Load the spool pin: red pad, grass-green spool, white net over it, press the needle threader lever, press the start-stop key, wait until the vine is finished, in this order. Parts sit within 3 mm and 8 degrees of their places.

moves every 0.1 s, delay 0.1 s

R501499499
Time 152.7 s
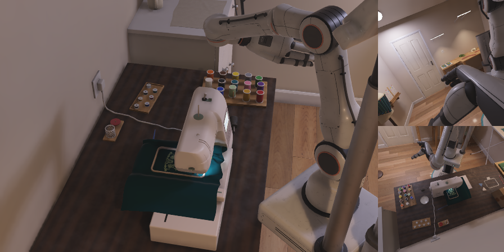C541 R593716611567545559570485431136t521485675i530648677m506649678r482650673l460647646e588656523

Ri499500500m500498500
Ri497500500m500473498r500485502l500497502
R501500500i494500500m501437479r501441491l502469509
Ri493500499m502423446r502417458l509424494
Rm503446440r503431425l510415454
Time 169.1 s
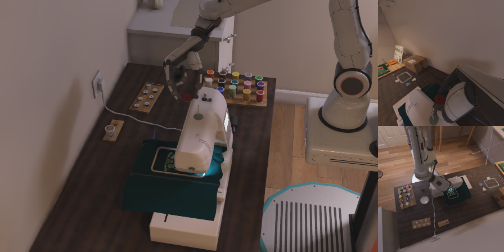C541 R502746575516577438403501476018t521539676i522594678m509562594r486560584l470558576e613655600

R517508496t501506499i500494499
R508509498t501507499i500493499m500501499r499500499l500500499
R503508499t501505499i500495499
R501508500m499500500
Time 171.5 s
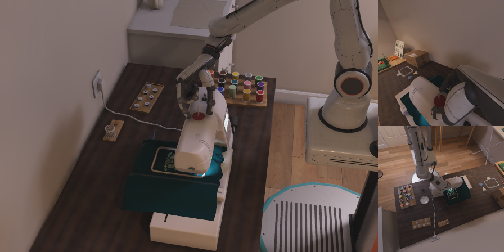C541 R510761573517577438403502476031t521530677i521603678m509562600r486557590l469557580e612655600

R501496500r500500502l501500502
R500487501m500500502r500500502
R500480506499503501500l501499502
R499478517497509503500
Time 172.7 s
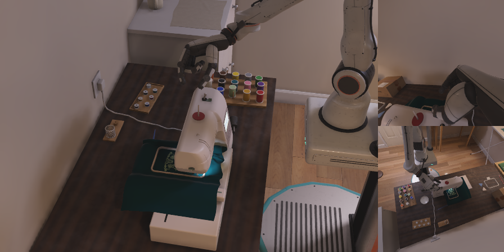C541 R505747598472565429404486524023t521535677i522597678m509562605r486557594l470555585e626652599

R497504532495518504500
R495506531496519504500
R495509531496519503500
R495513530496518502500
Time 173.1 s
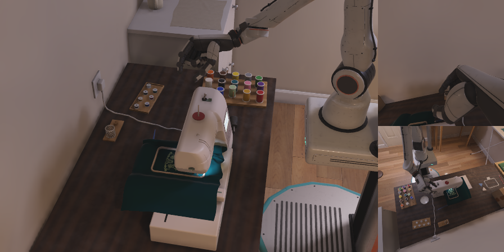C541 R501749613450557435415483551022t521536677i522597678m509562605r486557594l470555585e627652600

R496515529496518502500
R496517528496518501500
R497518527496517500500
R497519526497517499500
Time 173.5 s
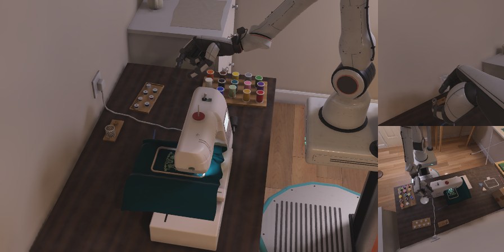C541 R499755626433552447432486571022t521536677i522597678m509562605r486557594l470555585e623652603

R499519525497517499500
R501520524497517498500
R502519524498517498500
R504518524498517497500
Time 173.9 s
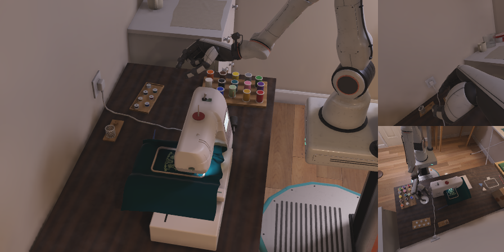C541 R498762637424551460448490585022t521536677i522597678m509562605r486557594l470555585e618654605

R505518524498517497500
R507517523498516497500
R509517521498516497500
R510515520497516497500
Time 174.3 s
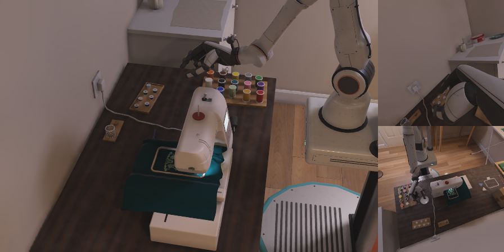C541 R500771650418553479472496596022t521536677i522597678m509562605r486557594l470555585e613655606

R512516519497516497500
R514514518498516496500
R516514517498516496500
R517514516498516496500
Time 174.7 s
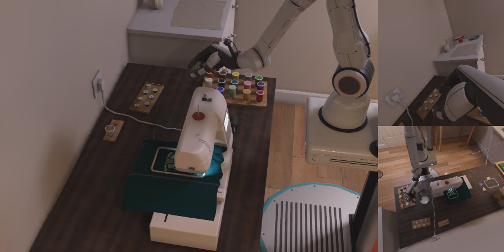C541 R506778659418557496495501600022t521536677i522597678m509562605r486557594l470555585e610657606

R519514515497516496500
R521512514497516496500
R524511513498516496500
R525511512498516496500
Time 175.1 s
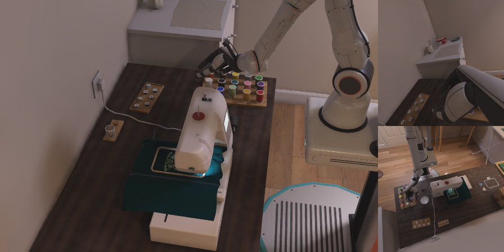C541 R515784667422561512519505598022t521536677i522597678m509562605r486557594l470555585e608657606

R526511511498516496500
R528510511498517496500
R530510510497517495500
R531510510497517495500
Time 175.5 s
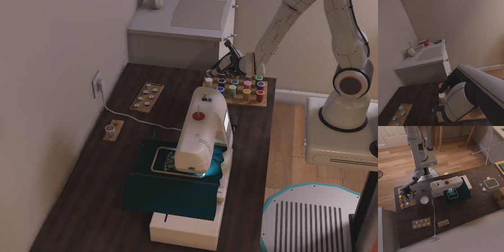C541 R527789673430566528542507591022t521536677i522597678m509562605r486557594l470555585e607658605

R533509510497517495500
R533508509497518494500
R534508509497518494500
R534508508496518494500
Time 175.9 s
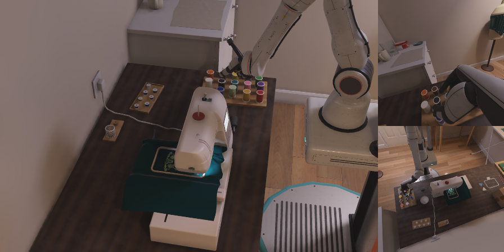C541 R542793678444572540564507576022t521536677i522597678m509562605r486557594l470555585e607658605

R534507508496519494500
R534506508496519493500
R534506507496518493500
R534505507495518494500
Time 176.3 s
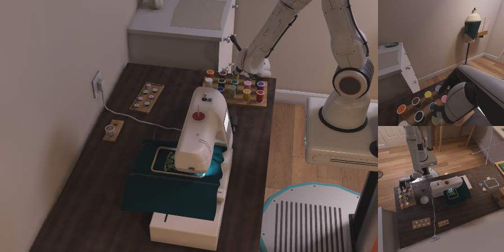C541 R558797682462579548583505556022t521536677i522597678m509562605r486557594l470555585e606658607

R532504507495518494500
R528504506495516495500
R522503505496513496500
R516501503497509496500
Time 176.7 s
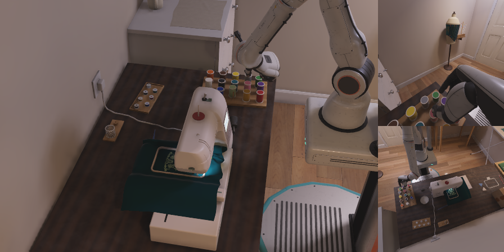C541 R573799685480585549594502534022t521536677i522597678m509562605r486557594l470555585e605660611

R509500501498505497500
hold
hold
hold
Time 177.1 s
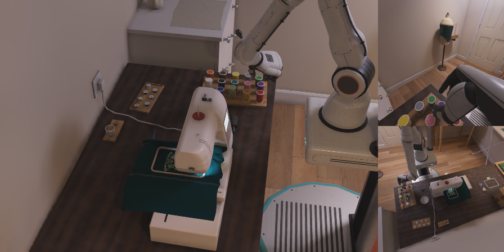C541 R576799685486587548596500528022t521536677i522597678m509562605r486557594l470555585e604660613

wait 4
R500500501
hold
hold
hold
R501504506498502500500
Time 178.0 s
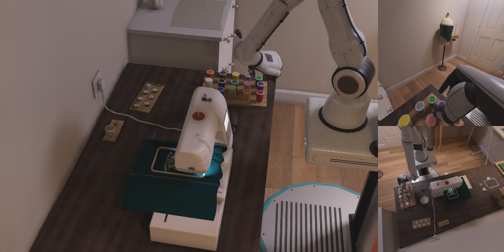C541 R576800686486587548596500528022t521536677i522597678m509562605r486557594l470555585e604661613

R501509513495503499500
R502514518492504498500
R502517520490505498500
R502519516493503498500
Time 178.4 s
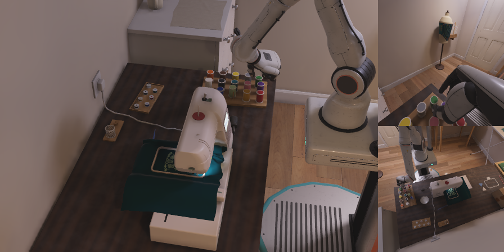C541 R576803690489590542597500524022t521536677i522597678m509562605r486557593l470555585e601663618

R501518509497501499500
R501514502
R501510500
hold
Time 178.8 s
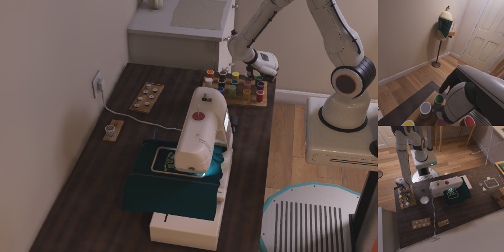C541 R577811695493593536598500521022t521536677i522597678m509562605r486557594l470555585e597669625

R500501499
hold
Rt500502500i500499500
Rt500505500i500497500
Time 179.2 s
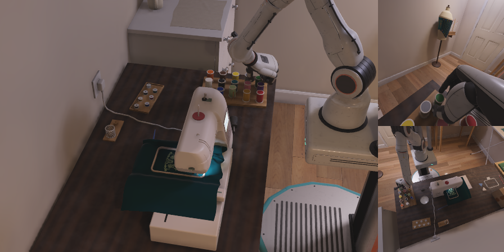C541 R577813695492593536598500521022t521536677i522597678m509562605r486557594l470555585e596669625

hold
Rt500504500i500497500
Rt499504500i499497500
Rt499504500i499497500
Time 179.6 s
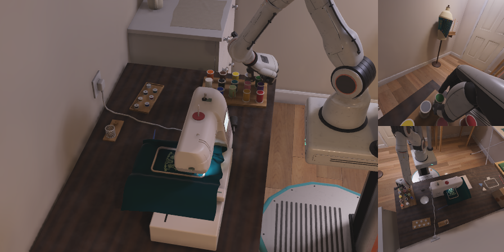C541 R577813695492593536598500521016t522541677i522595678m509562605r486557593l470555585e596669625

Rt500499500i500496500
Ri500499500
Rt501505499i501496499l500500499
Rt501510498i501493498m500500496r500500496l500501497
Rt500507499i500496499l501501496
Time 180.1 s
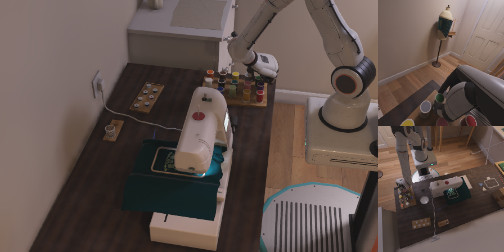C541 R577813695492593536598500521013t521542677i522592678m509562605r486557593l470555584e596669625

Ri500496499m500500495r500500496l501501496
Rm500500495r500500496l501501496
Ri500495499r500500496
Rm500500496r500501496l500501497
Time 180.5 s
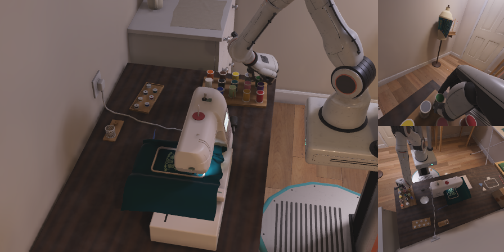C541 R577813695492593536598500521013t521543677i522592678m509562598r486557587l470557579e596669625

R501498500t501506499m500500496r500501496l500501497
R501492500t501507498i501493498m500500496r500501496l500501497
R501484500t501508498m500500496l500501497
R501479500m500501496r499501497
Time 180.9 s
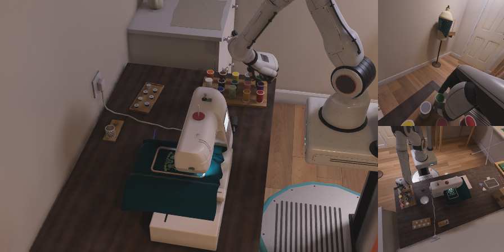C541 R577811695492593536598500521012t521543677i522591678m509562593r486558583l470558575e597669625

R501477499r499502498l500501498
R500476499t501509498i501492498m500502498
R498476498500499500500t501510498i501491498r500502499
R491472491500495500500t501511497i501490498r500502499
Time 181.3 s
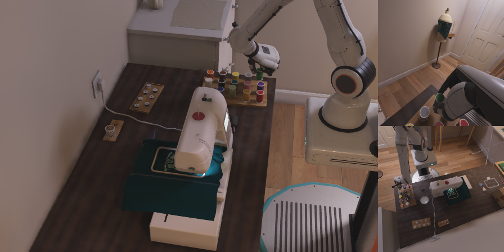C541 R577801695492593536598500521013t521544677i522592678m509564589r486559580l469559573e602664621

R483469481499490499500t501511497i502489497
R477470472499485499500t501512497i502488497
R475474467499483499500i502487497
R474476465499482500500
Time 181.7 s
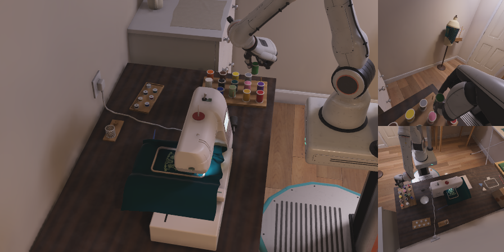C541 R569788685487593534593500537013t521544676i522592678m509564589r486561580l469559572e609658611

R473477465498481500500
R474477465498481500500
R474476465498481500500
R474475465498481500500
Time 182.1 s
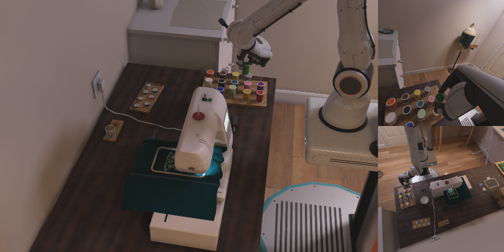C541 R557778670479594528579499561013t521544676i522591678m509564589r486561580l469559572e619653600

R475476465498481501500
R475477464499481501500
R476477463499481501500
R476477463499481501500
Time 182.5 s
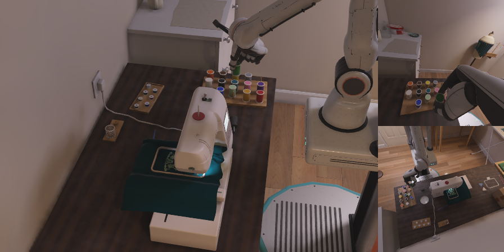C541 R546767654473594520559500581013t521544676i522591678m509564589r486561580l469559572e630651594

R477477463499481501500
R478477463499481501500
R478476462499481501500
R479475462499481502500
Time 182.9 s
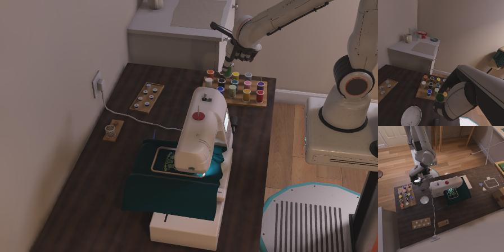C541 R536757637468594512535500594013t521544676i522591678m509564589r486561580l469559572e640650592

R478474462499481502500
R479475462499481502500
R480477460499481501500
R480479458499480501500
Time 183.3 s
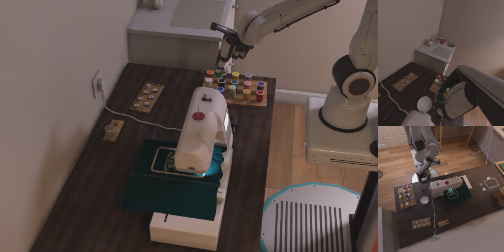C541 R527747620464593503508500600013t521544676i522591678m509564589r486561580l469559572e647651592

R480482458499481502500
R481485456499481502500
R481487454499481501500
R484491458499483501500
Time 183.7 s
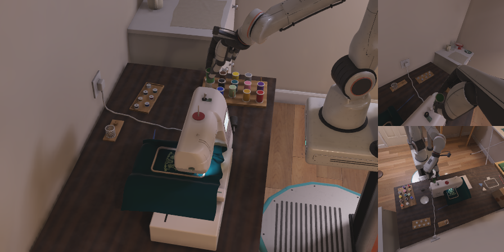C541 R519739600464593493480500598013t521544676i522591678m509564589r486561580l469559572e650651594

R487495465499486501500
R491497475499490501500
R494498484499493501500
R497499493
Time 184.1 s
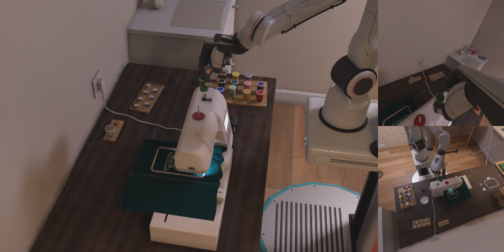C541 R515737586466593487463499593013t521544676i522591678m509564589r486561580l469559572e648651594

hold
hold
hold
hold
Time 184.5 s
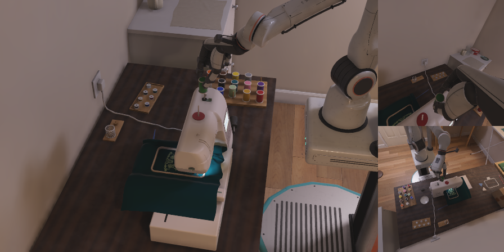C541 R514737585465593486461500592013t521544676i522591678m509564589r486561580l469559572e648651594

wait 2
R499500493
R496501485
R493502476500500501500
R492502472
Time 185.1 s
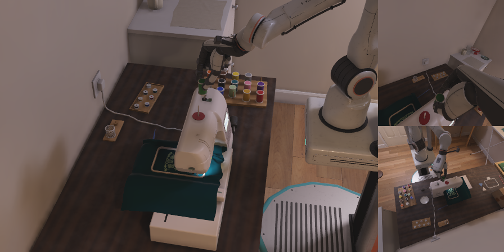C541 R513737582465593486462500592013t521544676i522591678m509564589r486561580l469559572e647651594

R494504476500499501500
R496506484
R499508493
R500508499
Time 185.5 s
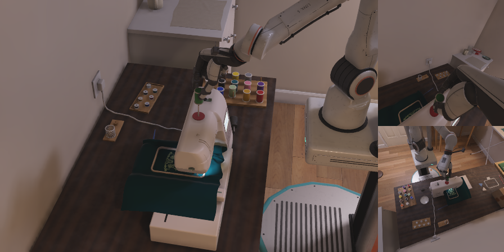C541 R510739572464592486461499592013t521544676i522591678m509564589r486561580l469559572e640650592

R501507501
R501506501
hold
hold
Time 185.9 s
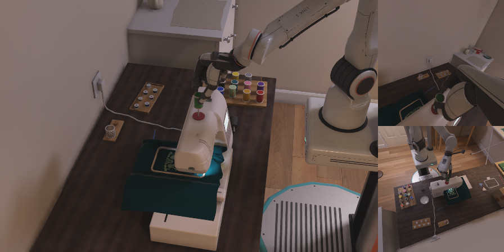C541 R510743571464592485461499592013t521544676i522591678m509564589r486561580l469559572e639650592

hold
hold
R500505501
R500511501
R501516501
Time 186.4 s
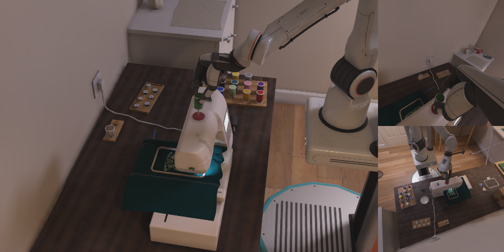C541 R510744571464592485461499592013t521544676i522591678m509564589r486561580l469559572e639650591

R501516501
R501515501
R501511501t500509498i501491498
R501507501t500503499i500497499
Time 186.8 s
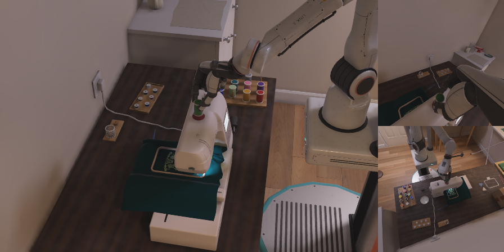C541 R510751571464592485461499592013t521544676i522591678m509564589r486561580l469559572e636650590

R501503501t500499500i500501500
Rt500499500i500501500
Rt500498500i500502500
Rt500498500i500502500
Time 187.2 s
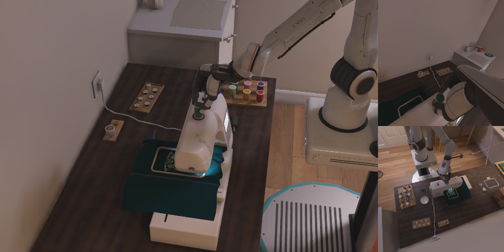C541 R510753571464592485461499592016t521542677i522594678m509564589r486561580l469559572e635650590

Rt500494500i500505500m500499502r500499502l500499502
Ri500504500m500499508r500498506
Ri500501500m500499508r500498505l501497507
R500495500t501496500i500502500m500500509r500498509l501499504
R499486500t500495500i499503500m500500503l502497505
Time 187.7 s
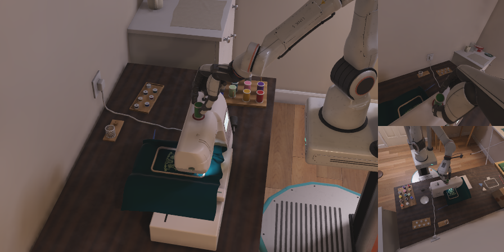C541 R510753571464592485461499592023t521536677i522598678m509563596r486559585l469557576e635650590

R493479498500500501500t500496500m500500503r500499507l501498504
R480476492499501502500i500502500m499500503r500500503l501498504
R467481491498501503500r500500502
R459494495498502503500m500500503l500501502
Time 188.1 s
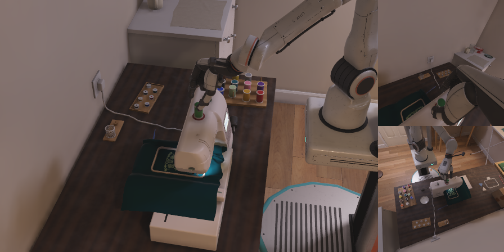C541 R506745570463592485461499592029t521532677i521601678m509563601r486557593l470554582e635650590

R458510505499503503500m500500503
R462523515499503502500l500501502
R467531525500503501500m500499502
R470535530500503501500
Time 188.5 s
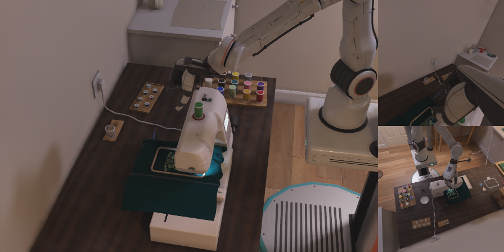C541 R490746569460590485464500593029t521532677i522602678m509562604r486557593l470555584e620653584

R471535529500503501500
R468534527500503501500
R465533526500503502500
R464532525500503502500
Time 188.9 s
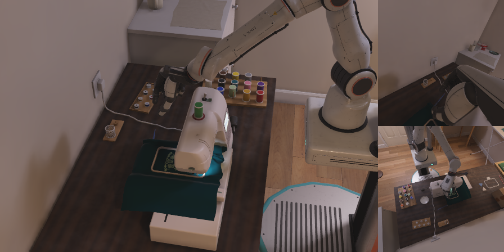C541 R474763582460591486468500595029t521532677i522602678m509561605r486557593l470555585e604658583

R465533526500503503500
R466533527500503503500
R468534528500503503500
R469534528500502503500
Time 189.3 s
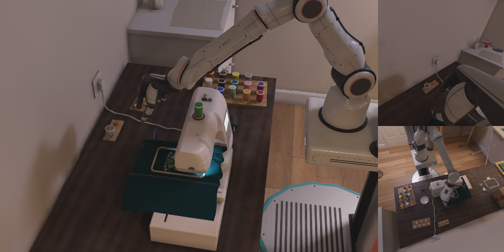C541 R458777593458590488472500596029t521532677i522602678m509561605r486557593l470555585e587668584

R469535528500502503500
R470534528499502504500
R472533527499502504500
R475529524500501504500
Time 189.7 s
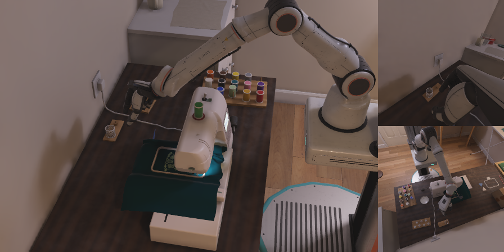C541 R444792604456589488475501597029t521532677i522602678m509561605r486557593l470555585e572681587

R480523519500501504500
R488515513
R494508508
hold
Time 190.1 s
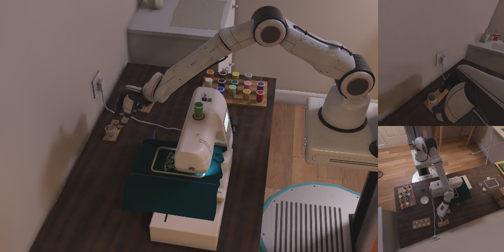C541 R434802612452587488476500597029t521532677i522602678m509561605r486557593l470555585e564692591

hold
hold
hold
hold
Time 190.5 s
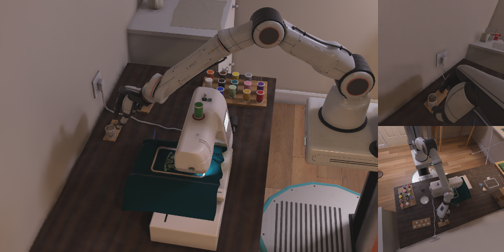C541 R434803613452587488476500597029t521532677i522602678m509561605r486557593l470555585e564693591

R494505502
R487510504
R483517506
R482519506
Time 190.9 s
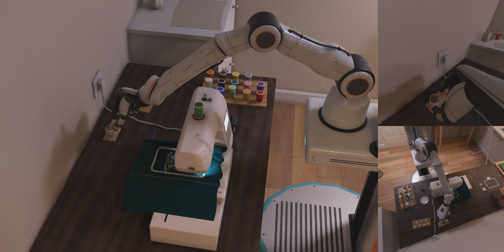C541 R431805614452587488476500597029t521532677i522602678m509561605r486557593l470555585e562697591

R487520505
R493517502
R498513501
R500510500
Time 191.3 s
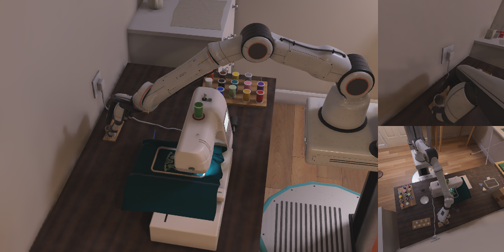C541 R425815615452587488476500597029t521532677i522602678m509561605r486557593l470555585e557707592

R501504500
R501501500
hold
Rt500503500i499497500
Rt500505500i499495500
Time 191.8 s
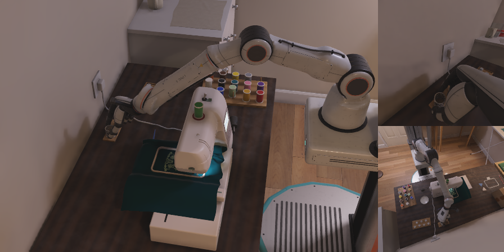C541 R424817615452587488476500597029t521532677i522602678m509561605r486557593l470555585e556709592

Rt500505500i500495500
Rt500504500i500494500
Rt500504500i500494500
Rt500504500i500494500
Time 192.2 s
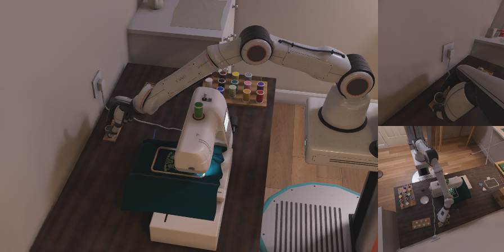C541 R424817615452587488476500597021t521537677i521597678m509561605r486557593l470555585e556709592

Rt500499500i500497500
Rt500503499i500496499m500500499l500500499
Rt501506498i501493498m500500496r500500496l501500496
Rm500499495
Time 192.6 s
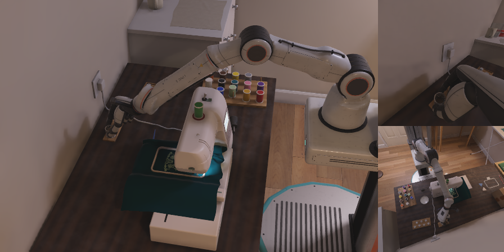C541 R424817615452587488476500597019t521538677i521594679m509561605r486557593l470555585e556709592

Rt501507499m500500495r500500496l501501496
Rt500507499i500494499m500500495r500500496l501501496
Rm500500495r500500496
R501498501m500500496r500501496l500501497
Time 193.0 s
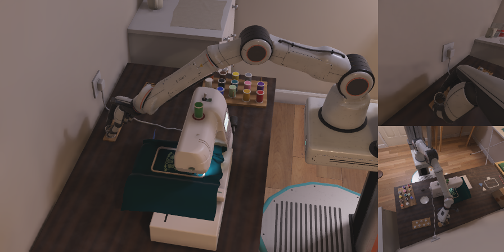C541 R424817615452587488476500597017t522539676i522593678m509561599r486557588l470556579e556709592

R501490501m500500496r500501496l500501497
R502481500
R504470499m500501497r499501498l500501498
R508464497
